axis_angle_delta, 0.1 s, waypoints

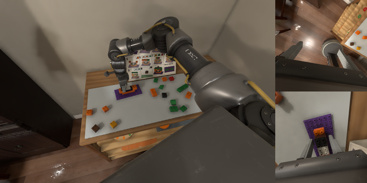R 596 -198 69, 0 0 -100, 98 -20 1, 48. L 495 405 375, 0 0 -100, 0 -100 0, 110. Base. Head -30 50. Camera 117 -38 617, 56 -32 -77, -50 -87 0

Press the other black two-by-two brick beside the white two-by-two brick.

right position: -0.1 -0.3 2.4; rotation: -0.52 0.59 0.62 0.1
left position: 0.0 0.0 -0.1
base: 0.0 0.0 0.0
head: 0.4 0.0
